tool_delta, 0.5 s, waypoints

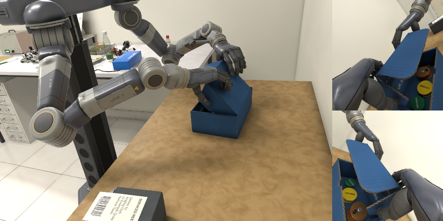R 116 348 742, 47 87 18, 79 -50 36, 60, tips 15 10 125, 21 85 126, 4 85 125, -12 82 122, -28 83 109. L 193 349 896, 13 86 -49, -18 50 85, 64, tips 16 -8 125, 21 -87 126, 4 -87 126, -12 -87 121, -28 -89 109. Base. Camera 1246, -6 46 88, 99 12 0

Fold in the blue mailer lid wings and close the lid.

R507488509500500501497t501500500i500497500m500499500r500498500l500498500 L508512509500500500499t502499500i499500499m500500500r500500500l500501500 B500500500
